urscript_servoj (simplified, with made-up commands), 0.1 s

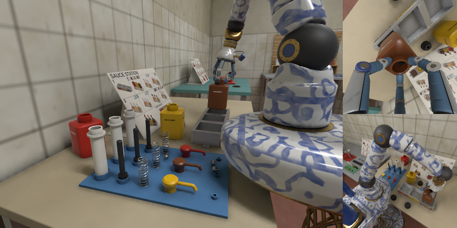R joints 49 26 -23 101 28 58 -107, 293 -401 215, 22 9 -97, 91 34 23, 40, tips 0 -28 146, 24 13 146, -24 14 146. Torso joints 568. Base. Camera 186 525 314, 35 -89 -29, -93 -36 -2
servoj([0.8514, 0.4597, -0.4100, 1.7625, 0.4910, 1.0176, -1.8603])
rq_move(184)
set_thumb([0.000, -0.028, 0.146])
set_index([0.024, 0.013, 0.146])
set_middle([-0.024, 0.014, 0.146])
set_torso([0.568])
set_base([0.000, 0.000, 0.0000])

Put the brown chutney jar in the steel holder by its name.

servoj([0.8523, 0.4660, -0.4058, 1.7784, 0.4975, 0.9904, -1.8679])
rq_move(211)
set_thumb([0.000, -0.015, 0.141])
set_index([0.009, 0.004, 0.139])
set_middle([-0.008, 0.005, 0.139])
